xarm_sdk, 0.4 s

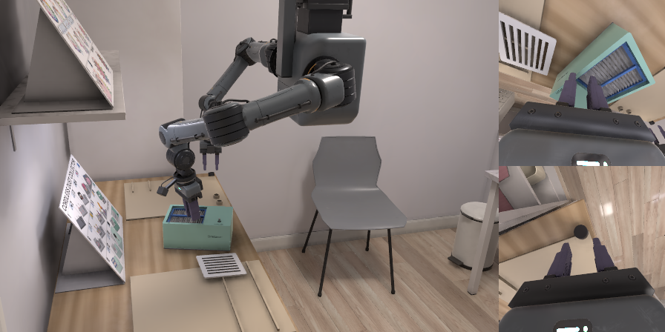R 253 -518 877, 0 0 -100, -99 16 0, 42. L 410 67 953, -17 -8 -98, 34 -94 2, 24. Base. Camera 582 1425 1653, -24 -90 -36, -97 24 2
right.set_servo_cartesian([252.5, -518.2, 877.2, 179.9, 0.2, -99.0])
right.set_gripper_position(378)
left.set_servo_cartesian([410.4, 66.9, 952.6, 178.8, 11.0, 19.4])
left.set_gripper_position(215)
base.move(0.0, 0.0, 0.0)

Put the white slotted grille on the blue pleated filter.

right.set_servo_cartesian([252.4, -518.1, 877.1, 179.9, 0.2, -99.0])
left.set_servo_cartesian([405.6, 99.2, 946.8, 177.9, 16.2, 35.7])
base.move(-0.1, 0.1, 0.0)
